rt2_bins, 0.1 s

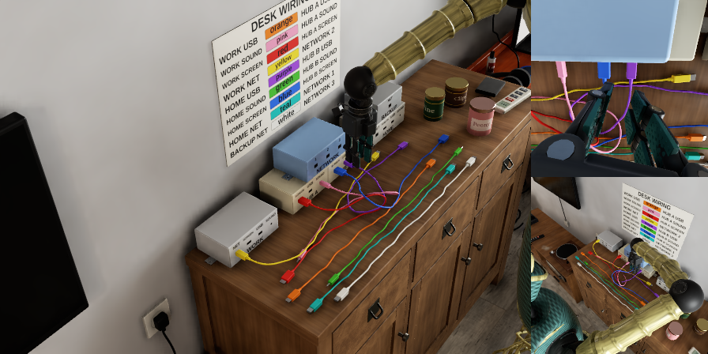R 693 -23 93, 0 1 -100, -27 -96 -1, 29. Camera -136 1241 1211, 54 -57 -62, -76 -65 -6

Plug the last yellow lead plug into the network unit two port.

0 130 117 129 127 128 99 189
